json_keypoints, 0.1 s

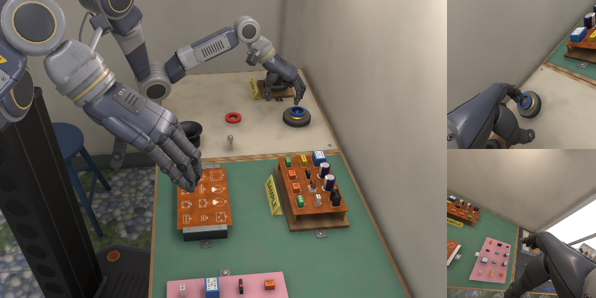R 357 -262 377, 0 0 -100, 100 0 0, 96, tips 15 -12 123, 21 106 124, 4 106 125, -13 107 122, -28 104 102. L 485 419 81, 0 1 -100, -100 -5 0, 67, tips 15 -6 124, 24 -88 125, 6 -88 125, -10 -40 61, -22 -39 56. Base. Camera 555 -682 777, -18 75 -63, 98 21 -2
{"right": {"points": [356.9, -261.7, 496.9, 298.6, -261.8, 377.1, 414.6, -261.8, 376.8], "thumb": [14.9, -12.0, 123.1], "index": [21.1, 105.7, 124.2], "middle": [3.9, 106.3, 125.3], "ring": [-12.5, 106.7, 121.6], "little": [-28.2, 104.4, 102.2]}, "left": {"points": [484.8, 417.7, 201.4, 441.4, 417.4, 81.3, 528.7, 421.6, 81.5], "thumb": [15.3, -5.7, 124.3], "index": [24.1, -88.2, 125.3], "middle": [6.1, -88.1, 125.4], "ring": [-9.9, -39.9, 61.4], "little": [-21.6, -39.4, 55.6]}, "base": [0.0, 0.0, 0.000]}

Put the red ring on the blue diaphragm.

{"right": {"points": [356.4, -261.9, 497.0, 298.3, -262.0, 377.1, 414.3, -262.0, 376.9]}, "left": {"points": [438.1, 410.5, 199.3, 393.5, 408.6, 79.5, 481.8, 414.3, 79.2], "thumb": [15.4, -5.7, 124.3], "index": [24.1, -88.5, 125.3], "middle": [6.1, -88.4, 125.4], "ring": [-9.9, -39.9, 63.4], "little": [-20.9, -39.1, 58.6]}, "base": [-0.1, 0.0, 0.000]}
